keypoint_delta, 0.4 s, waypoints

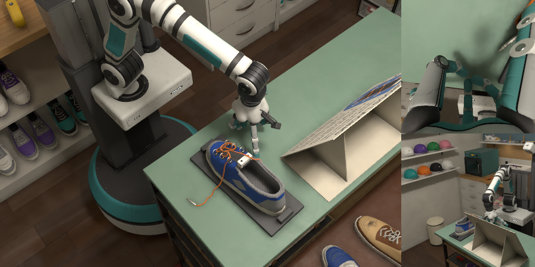R 59 1084 800, -2 99 15, -98 -5 18, 12, tips 0 -14 132, 113 -37 129, 8 12 132, -8 11 132, -112 -36 130. Base. Camera 1114, -7 81 58, 100 8 0

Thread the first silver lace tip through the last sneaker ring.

R498513499505501498497500500t500500500i500500500m500500500r500500500l500500500 B500500500
